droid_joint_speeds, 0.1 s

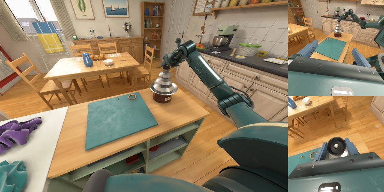R joints 58 50 -28 89 -137 74 22, 646 -408 284, 79 -9 -60, -11 -99 1, 56. L joints 2 56 43 107 -49 88 -53, 361 362 357, 39 -90 -17, -91 -37 -17, 110. Torso joints 372. Base. Head -22 38. Camera 109 -32 512, 73 -29 -62, -37 -93 0

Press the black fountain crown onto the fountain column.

[0.02, -0.01, 0.00, -0.03, 0.03, 0.02, -0.01, 0.25, 0.00, 0.00, 0.00, 0.00, 0.00, 0.00, 0.00, 0.00, -0.001, 0.000, 0.000, 0.00, 0.00, 0.00]
